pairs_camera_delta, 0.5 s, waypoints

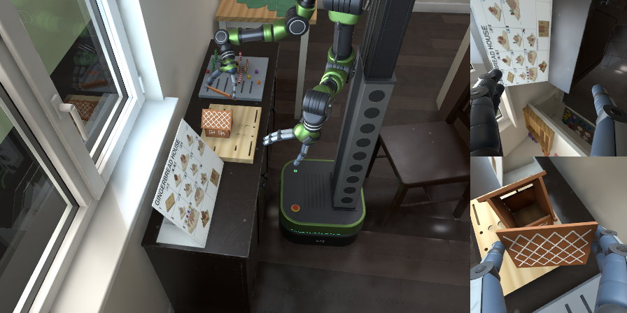R -68 -311 1852, -32 92 23, -85 -39 36, 126, tips 0 -74 146, 12 70 147, -12 70 147. L 168 -18 1401, -64 52 56, 76 53 38, 126, tips 0 75 145, 12 -74 147, -12 -74 147. Base. Camera 2161, -5 -65 -76

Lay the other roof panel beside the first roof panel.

R: position x=-8 y=+64 z=-57 rotation rx=+8.9 ry=-11.2 rz=-19.9 grip=-14 thumb thumb_x=+0 thumb_y=+9 thumb_z=+3 index index_x=+0 index_y=-7 index_z=+3 middle middle_x=+0 middle_y=-7 middle_z=+3 | L: position x=+0 y=+1 z=+0 | base forward=+0 left=+0 turn_left=+0.0
